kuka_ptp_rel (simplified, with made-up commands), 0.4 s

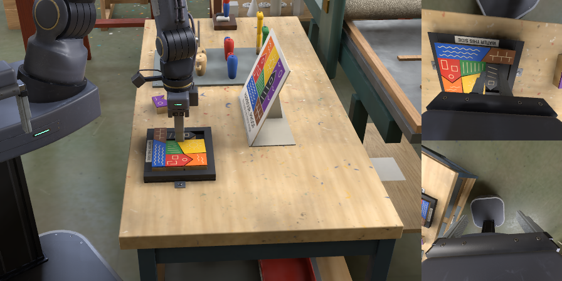R joints -27 20 1 112 -21 60 41, 367 -85 228, 0 0 -100, 0 -100 0, 110. L joints 24 26 -6 129 -44 22 -112, 309 338 43, 0 0 -100, -83 56 0, 28. Torso joints 540. Base. Camera 1234 -276 743, -67 51 -55, 61 79 0

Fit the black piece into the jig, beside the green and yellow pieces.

L: PTP_REL {A1 0.12, A2 0.18, A3 0.04, A4 -0.10, A5 0.05, A6 -0.02, A7 -0.09}
L: GRIP(68.8)
